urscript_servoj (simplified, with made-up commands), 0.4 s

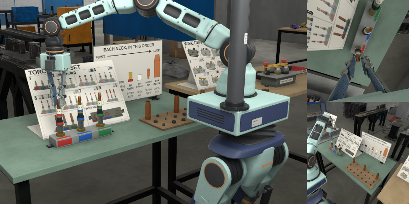R joints -30 59 26 55 -23 70 -73, 528 432 179, 0 0 -100, -82 -57 -1, 20. Torso joints 431. Base. Camera -822 1045 586, 75 -60 -28, -62 -78 0
servoj([-0.5154, 1.0283, 0.4481, 0.9566, -0.4068, 1.2259, -1.2787])
rq_move(218)
set_torso([0.431])
set_base([0.000, 0.000, 0.0000])

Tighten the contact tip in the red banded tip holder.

servoj([-0.4584, 1.0621, 0.5891, 0.9482, -0.5351, 1.2602, -2.0498])
rq_move(219)
set_base([0.000, 0.000, 0.0004])
